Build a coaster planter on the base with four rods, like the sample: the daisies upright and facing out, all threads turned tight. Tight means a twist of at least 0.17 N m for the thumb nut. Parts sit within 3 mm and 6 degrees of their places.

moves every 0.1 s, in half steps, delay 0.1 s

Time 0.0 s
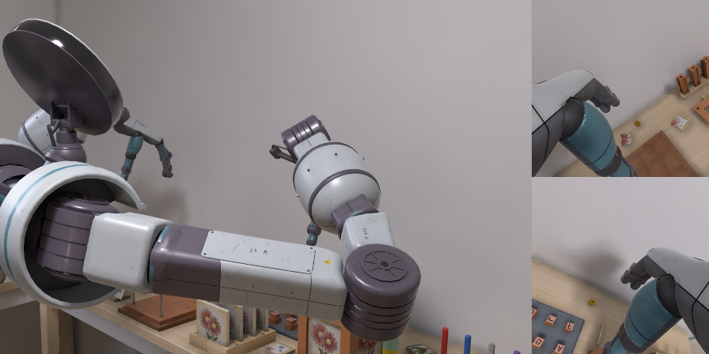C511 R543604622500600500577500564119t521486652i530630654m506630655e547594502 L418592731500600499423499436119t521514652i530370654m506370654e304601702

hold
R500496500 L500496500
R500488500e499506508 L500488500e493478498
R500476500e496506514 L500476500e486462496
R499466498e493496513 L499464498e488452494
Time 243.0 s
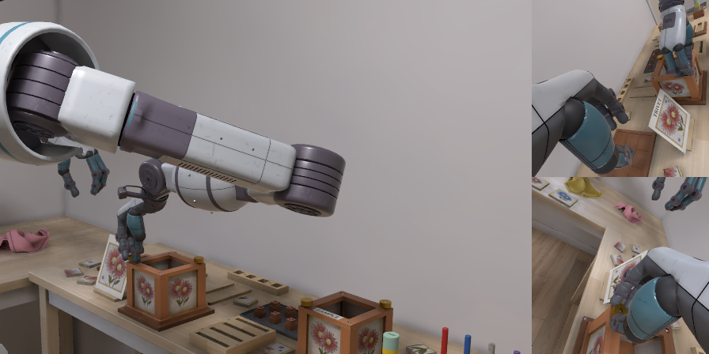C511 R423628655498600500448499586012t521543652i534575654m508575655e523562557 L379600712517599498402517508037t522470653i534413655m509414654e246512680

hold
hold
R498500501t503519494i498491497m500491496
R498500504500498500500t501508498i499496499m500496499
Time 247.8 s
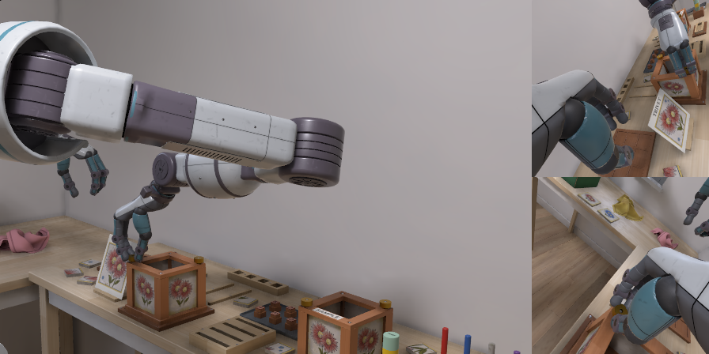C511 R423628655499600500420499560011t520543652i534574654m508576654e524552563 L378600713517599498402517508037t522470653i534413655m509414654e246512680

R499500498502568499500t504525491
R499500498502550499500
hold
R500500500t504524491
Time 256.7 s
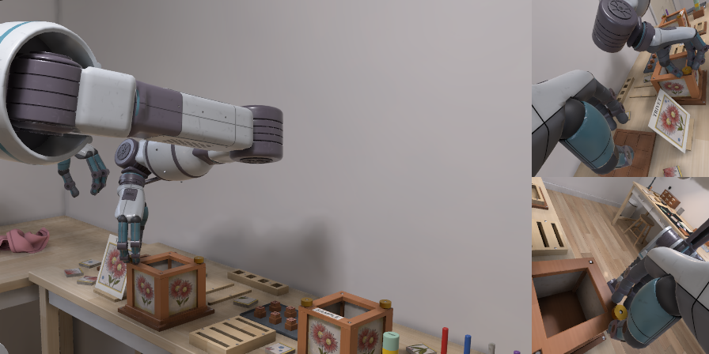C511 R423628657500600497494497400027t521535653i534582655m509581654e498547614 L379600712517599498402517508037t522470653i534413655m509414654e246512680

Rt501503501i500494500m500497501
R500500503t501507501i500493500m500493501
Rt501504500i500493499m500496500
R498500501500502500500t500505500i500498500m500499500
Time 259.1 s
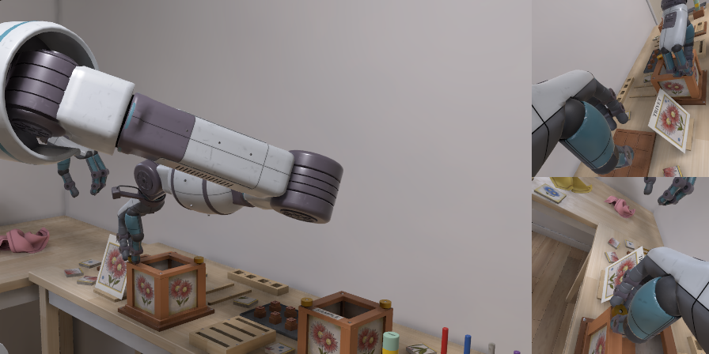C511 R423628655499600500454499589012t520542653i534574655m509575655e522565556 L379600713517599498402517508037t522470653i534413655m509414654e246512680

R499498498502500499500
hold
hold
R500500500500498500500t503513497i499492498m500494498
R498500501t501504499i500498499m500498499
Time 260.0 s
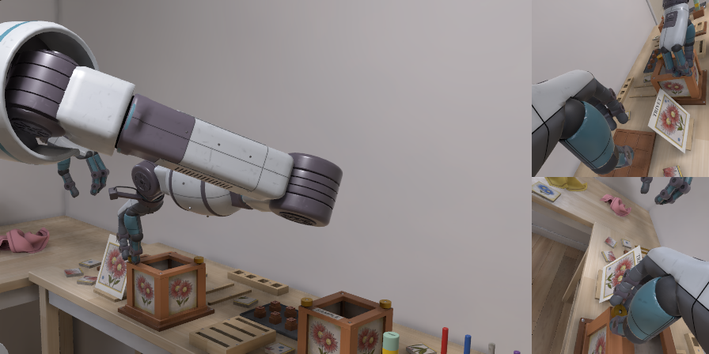C511 R423628656499600502453498588016t520539653i534575655m509576655e522565556 L379600713517599498402517508037t522470653i534413655m509414654e246512680

R500498500500458500500t500498500i500504500m500504500
R502500499498442501500t500495500i500507500m500507500
R501498502498434501500t501494500i500505500m500506499e509442541
R502498503498432501500t501496500m500502500
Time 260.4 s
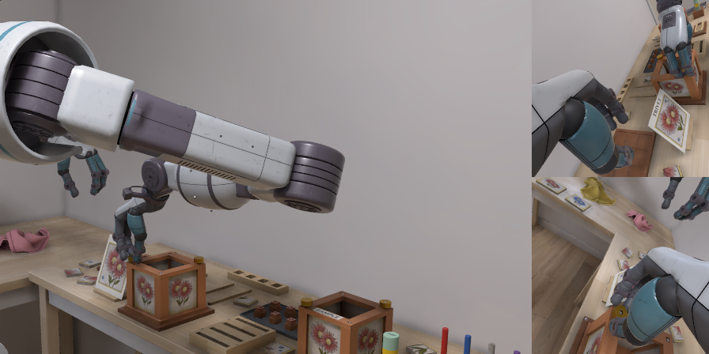C511 R422628655499600502434498575020t520538653i534578655m509579655e523558559 L379600713517599498402517508037t522470653i534413655m509414654e246512680

R502498503498432501500t501499500
R501500502498432501500t500501500e488484553
R500500503497426500500e484484566
R500498503499416498500
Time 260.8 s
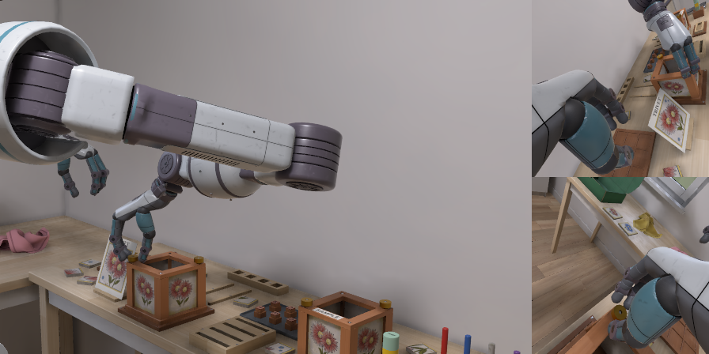C511 R423627656498600501404498529028t521533653i534582655m509582655e523551569 L379600713517599498402517508037t522470653i534413655m509414654e246512680

R500498503497408500500e462504588
R500500503497398500500
R498500504497390500500e443498611
R497502502498388497500
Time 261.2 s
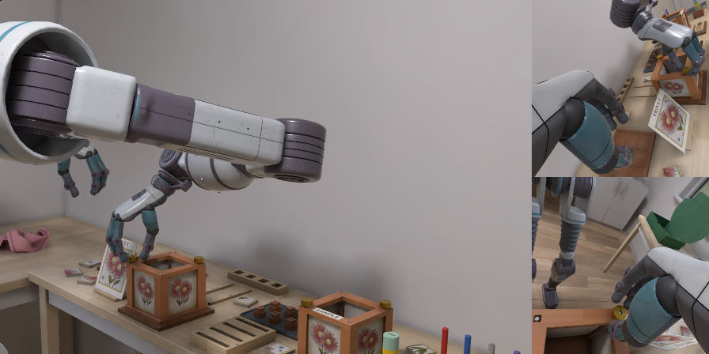C511 R423627656498600500404498473027t521534653i534582655m509582655e516551586 L379600713517599498402517508037t522470653i534413655m509414654e246512680

R498500504499386496500e433484609
R498500501498386497500
R498502501496394495500e436478586
R498502501498432494500
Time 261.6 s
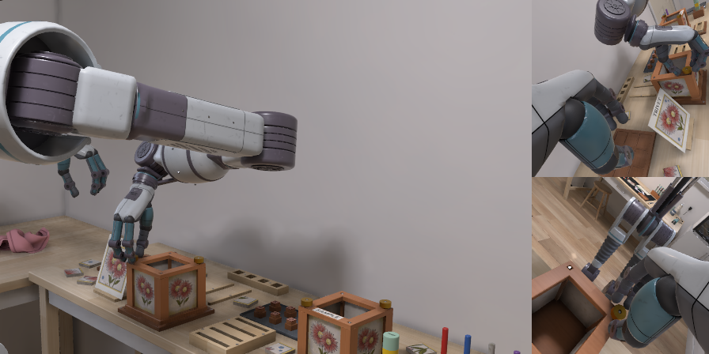C511 R423627657497600499464498407027t521534653i534582655m509582655e503549607 L379600713517599498402517508037t522470653i534413655m509414654e246512680

R500500500499474496500
R502500499
hold
hold
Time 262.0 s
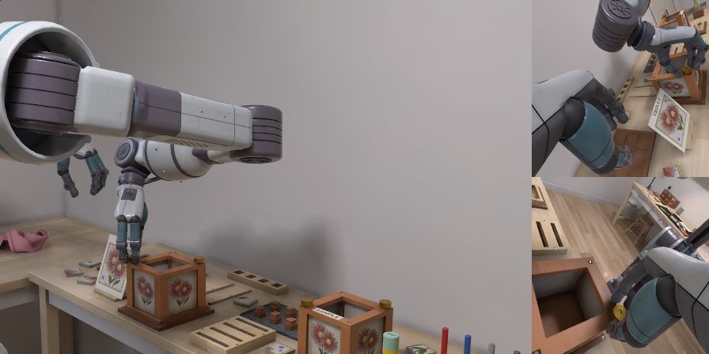C511 R423628657500600497493497400027t521534653i534582655m509582655e498547614 L378600713517599498402517508037t522470653i534413655m509414654e246512680

hold
Rt500503500i500495500m501496500
R500500503t500507500i500494500m501495500
Rt500504500i500493500m500494500
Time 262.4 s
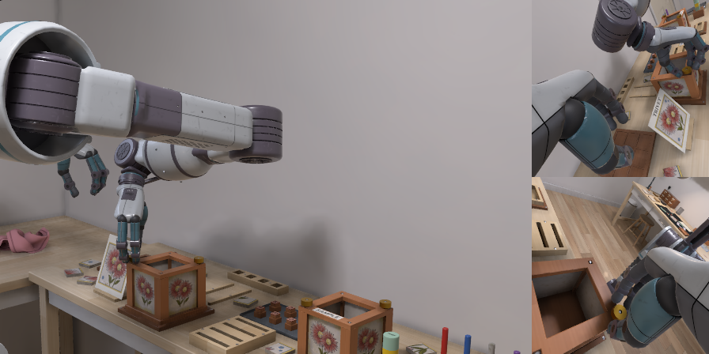C511 R423627657500600497493497400026t521535653i534581655m509582655e497547614 L379600713517599498402517508037t522470653i534413655m509414654e246512680

R501500502500504500500t500504500i500494499m500494499
R503500500502524499500t500504500i499499499m500499499
R503500500502548499500t501512497i498492498m500494497
R503500500501576502500t503524491i497487495m499487494e544512445
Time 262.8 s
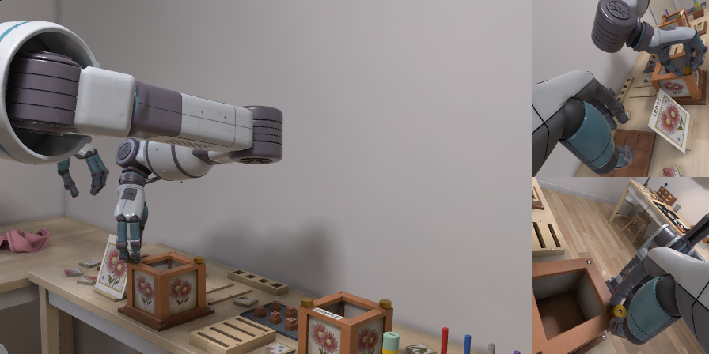C511 R423627657500600497486497401017t521539653i534576655m509578655e498548613 L379600712517599498402517508037t522470653i534413655m509414654e246512680

R504502499501598502500t504532486i497482493m498483492
R503500498501608502500t504529488m499485493e564514406
R503500498501610502500i497484494m499486494
R502500496502610503500t505529488i497483494m500486494e561504391
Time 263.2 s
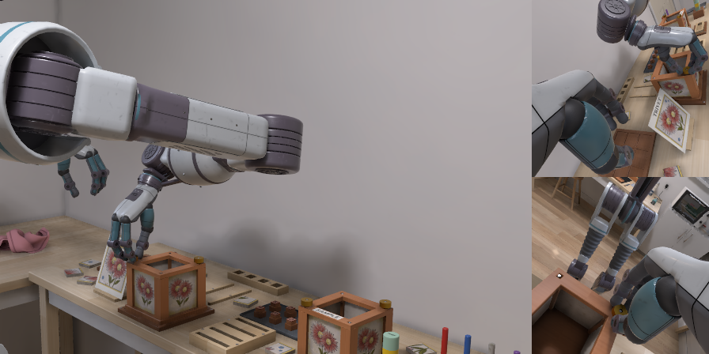C511 R423628657500600498429498430011t520543652i534574654m508575653e509551599 L379600713517599498402517508037t522470653i534413655m509414654e246512680

R502500496502608503500i497484494
R500500497502596503500t506528489m500487495
R500500497502584503500t506526490i496486495m499487495e535474424
R500500497503578500500t506525490m499488495
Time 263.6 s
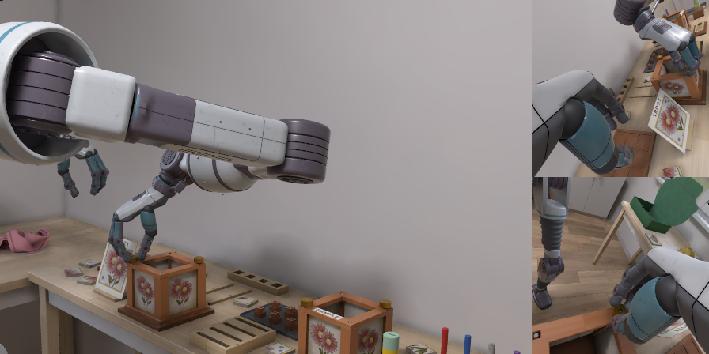C511 R423628656499600499400499499011t520543652i535573654m509576654e520551578 L379600712517599498402517508037t522470653i534413655m509414654e245512680

R499500496503574500500t505523491i497487495
R498500497501570502500t504522492m500489496e513530439
R498500497501568502500m500490496e501572433
R498500497503568500500i497488496e493584439
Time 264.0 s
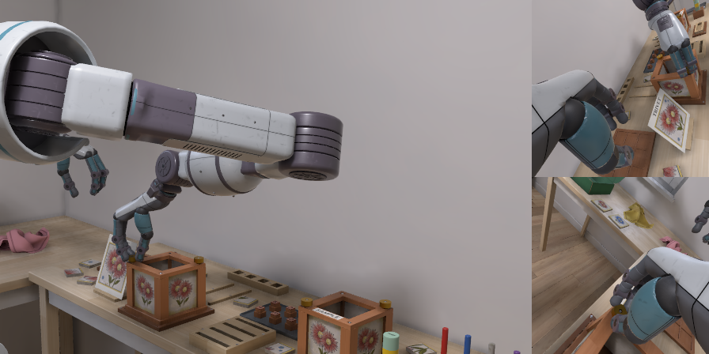C511 R423628656499600500414499551012t520542652i534573654m508575654e524549566 L378600713517599498402517508037t522470653i534413655m509414654e246512680

R498500497503568500500t505523492
R498500497502566499500
R499500498502546499500
R499500498502520499500
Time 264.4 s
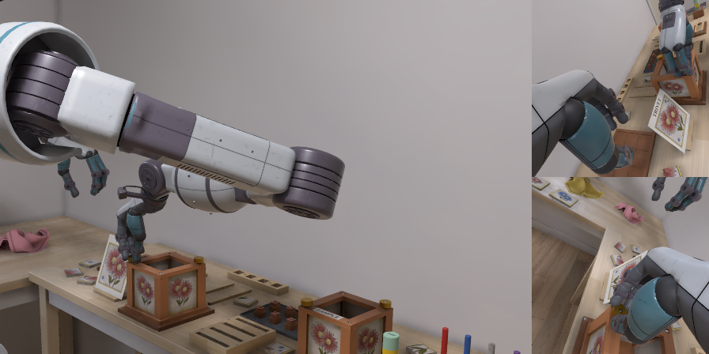C511 R423628655499600500448499585012t520542652i534574654m509576654e522564557 L379600712517599498402517508037t522470653i534413655m509414654e246512680

hold
R500500500502500499500
hold
Rt505519493i498489496m500491496
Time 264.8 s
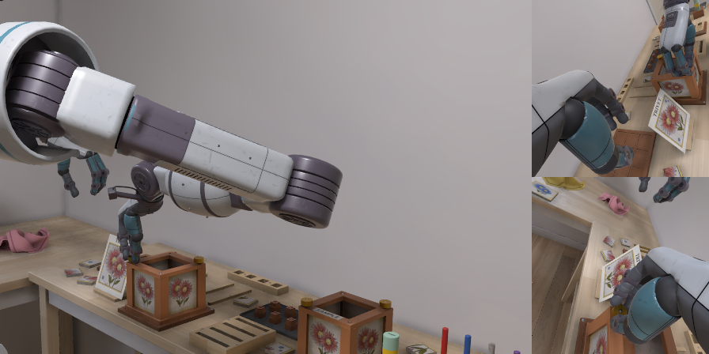C511 R423628655499600501456498590012t520542652i534574654m509575654e521566556 L379600713517599498402517508037t522470653i534413655m509414654e246512680

R498500501t502508498i499495499m500496499
R498500501500498500500t500499500i500501500m500501500
R498500501
R498500501500496500500i500501500m500501500
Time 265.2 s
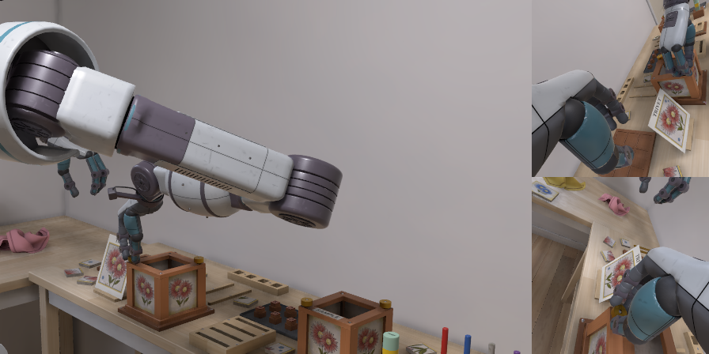C511 R423628656499600502455498589015t520540653i534575655m509576654e521566556 L379600713517599498402517508037t522470653i534413655m509414654e246512680

R498500501500488500500t500500499i500501500m500501500
R498500501500478500500t500499500i500503500m500503500
R500500500500462500500t501496500i500506500m500506500
R503498500497444500500t501495501m500506500
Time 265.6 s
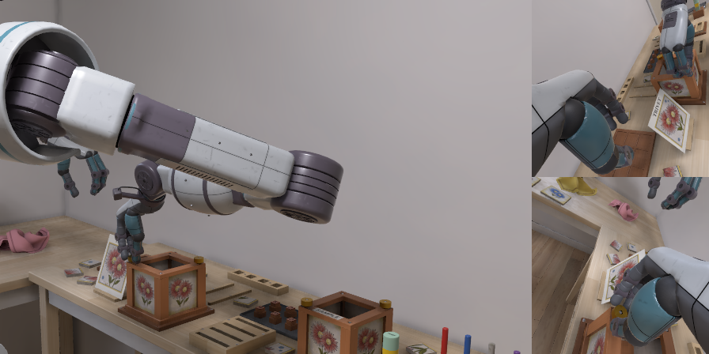C511 R422628656499600502447498585018t520538652i534576655m509578654e522564557 L379600713517599498402517508037t522470653i534413655m509414654e246512680

R504498502497434500500t502495500m500503500
R502498503498432501500t501498500i499501500m501500500
R501500502498430501500m500499500
R500498503498430501500m500499500
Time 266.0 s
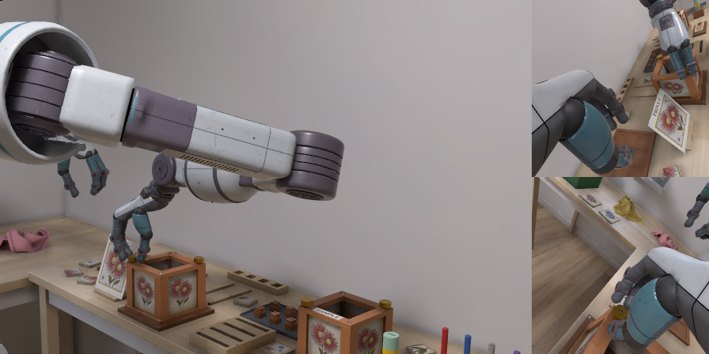C511 R423628656499600501412499548028t521534653i534581655m509583654e523555563 L379600713517599498402517508037t522470653i534413655m509414654e246512680

R500498503498424501500
R500500503498412501500e467520572
R500500503497400500500
R500500503497392500500
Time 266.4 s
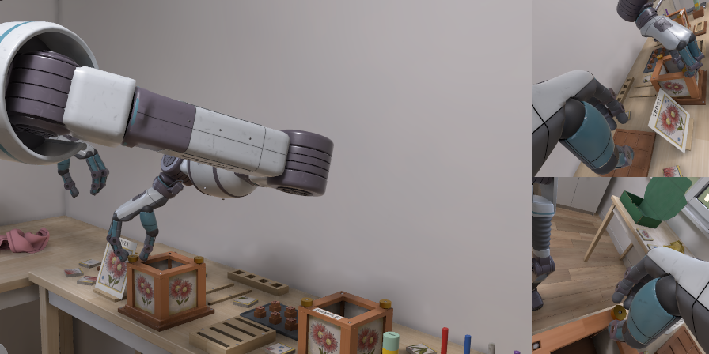C511 R423627656498600501400498490027t521534653i533581655m509582654e520556575 L379600712517599498402517508037t522470653i534413655m509414654e246512680

R498498504498388497500e444494616
R498500504498388497500
R497498502498388497500e436480609
R497502500498386497500
